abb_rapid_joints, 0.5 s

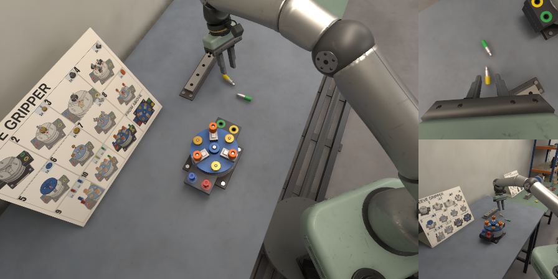R joints -20 64 2 44 -1 94 2, 624 227 72, -36 -12 -92, -34 94 1, 30. Torso joints 522. Base. Camera 155 464 686, 37 -14 -92, -34 -94 1
MoveAbsJ [-20.1,64.1,2.4,44.2,-1.0,94.4,1.6], vmax, fine, tool0;
g_MoveTo 30.1;
Set_torso [522.3];
Set_base [0.0,0.0,0.0];

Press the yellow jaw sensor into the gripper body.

MoveAbsJ [-20.4,72.4,2.1,31.6,-1.7,103.9,0.6], vmax, fine, tool0;
Set_base [0.1,-0.1,0.0];
